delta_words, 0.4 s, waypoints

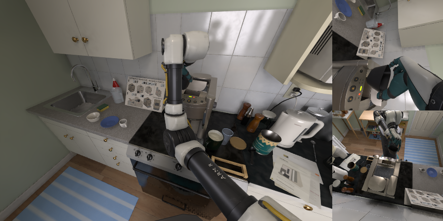R 80 193 546, 39 77 50, -69 -11 71, 58, tips 16 -3 124, 15 96 125, 6 45 63, -10 43 56, -22 42 51. Base. Camera 1574, 0 60 80, 100 0 0

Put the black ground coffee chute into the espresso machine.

R right 0 tipaway 0 close 15t500510501i501491501m500500500r500499500l500500500 B485498410
